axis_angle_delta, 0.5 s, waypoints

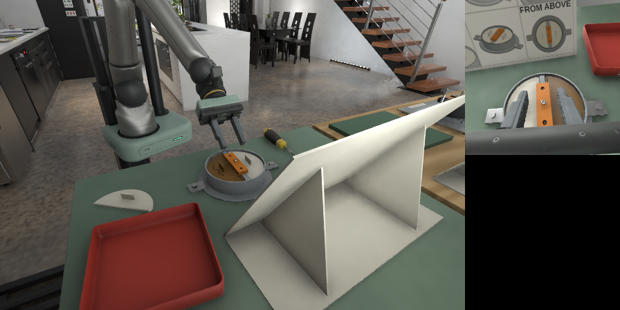R 588 19 99, 78 -25 -57, -30 -95 0, 41. Base. Camera 981 -338 388, -63 57 -52, 68 74 -1

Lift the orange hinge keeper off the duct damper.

position: 1.3 -0.3 -4.2; rotation: 0.35 0.94 0.05 0.4
